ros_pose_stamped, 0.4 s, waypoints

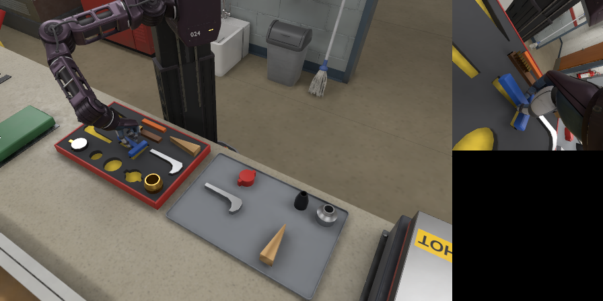R 329 -373 60, 28 6 -96, -50 86 -9, 6, tips 14 26 105, 13 52 106, 5 37 56, -8 35 50, -18 34 45. Base. Camera 1167 -460 849, -61 32 -73, 47 88 0
pose: {position: {x: 0.3287, y: -0.3730, z: 0.0598}, orientation: {x: -0.263, y: 0.954, z: -0.006, w: 0.143}}
gripper: {position: 0.0062}
thumb: {thumb_x: 0.0141, thumb_y: 0.0255, thumb_z: 0.1054}
index: {index_x: 0.0133, index_y: 0.0516, index_z: 0.1058}
middle: {middle_x: 0.0051, middle_y: 0.0371, middle_z: 0.0561}
ring: {ring_x: -0.0082, ring_y: 0.0353, ring_z: 0.0495}
little: {little_x: -0.0178, little_y: 0.0341, little_z: 0.0451}
base: {forward: 0.0000, left: 0.0000, turn_left: 0.000}

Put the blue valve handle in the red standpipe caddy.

pose: {position: {x: 0.3295, y: -0.3704, z: 0.0532}, orientation: {x: -0.261, y: 0.953, z: 0.004, w: 0.151}}
gripper: {position: 0.0000}
thumb: {thumb_x: 0.0148, thumb_y: 0.0348, thumb_z: 0.1032}
index: {index_x: 0.0147, index_y: 0.0423, index_z: 0.1032}
middle: {middle_x: 0.0050, middle_y: 0.0371, middle_z: 0.0568}
ring: {ring_x: -0.0083, ring_y: 0.0354, ring_z: 0.0493}
little: {little_x: -0.0172, little_y: 0.0336, little_z: 0.0455}
base: {forward: 0.0001, left: 0.0000, turn_left: 0.000}
